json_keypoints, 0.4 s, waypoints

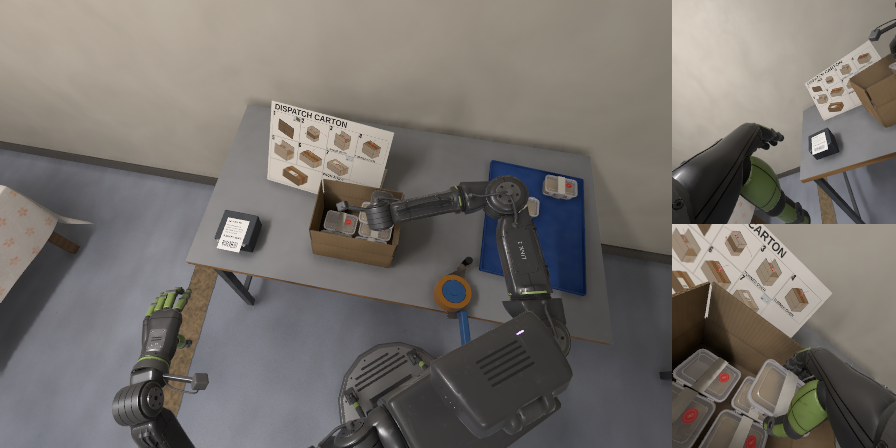R 543 -134 967, 0 1 -100, 73 -69 -1, 69, tips 16 6 125, 21 90 125, 4 90 125, -12 91 122, -28 86 109. L 468 443 1122, 37 -18 -91, -83 38 -41, 96, tips 15 13 123, 21 -105 124, 4 -106 125, -13 -107 122, -28 -104 102. Base. Camera 148 219 1977, 38 -21 -90, -49 -87 0
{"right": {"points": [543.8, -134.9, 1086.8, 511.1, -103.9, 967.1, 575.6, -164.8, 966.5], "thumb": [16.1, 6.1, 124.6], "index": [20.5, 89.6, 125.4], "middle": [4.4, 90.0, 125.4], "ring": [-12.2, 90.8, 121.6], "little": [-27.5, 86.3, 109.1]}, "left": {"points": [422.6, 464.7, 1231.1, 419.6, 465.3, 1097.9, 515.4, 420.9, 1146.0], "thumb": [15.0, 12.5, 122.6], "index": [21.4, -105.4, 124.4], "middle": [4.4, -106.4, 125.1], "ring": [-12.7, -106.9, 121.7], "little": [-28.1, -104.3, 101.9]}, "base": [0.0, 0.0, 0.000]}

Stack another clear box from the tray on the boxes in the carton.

{"right": {"points": [544.4, -135.7, 1020.1, 517.3, -109.5, 900.3, 570.8, -161.0, 899.9], "thumb": [16.7, 28.0, 122.6], "index": [20.7, 77.4, 125.5], "middle": [3.8, 81.8, 124.2], "ring": [-11.9, 87.8, 121.7], "little": [-27.6, 86.4, 109.1]}, "left": {"points": [422.3, 464.7, 1231.4, 419.5, 465.4, 1098.1, 515.2, 421.0, 1146.3], "thumb": [15.0, 12.2, 123.0], "index": [21.4, -105.4, 124.5], "middle": [4.4, -106.1, 125.1], "ring": [-12.6, -106.5, 121.6], "little": [-28.0, -103.8, 102.3]}}
